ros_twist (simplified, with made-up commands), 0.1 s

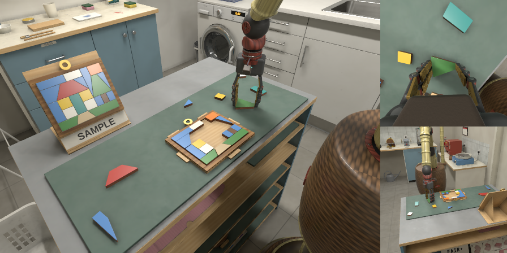R 487 -199 34, 0 -1 -100, -96 -29 0, 66. Camera 205 543 545, 46 -62 -63, -82 -57 -4

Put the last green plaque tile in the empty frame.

twist: {linear: {x: 0.001, y: 0.002, z: 0.021}, angular: {x: 0.00, y: 0.00, z: 0.00}}
gripper: {position: 0.062}
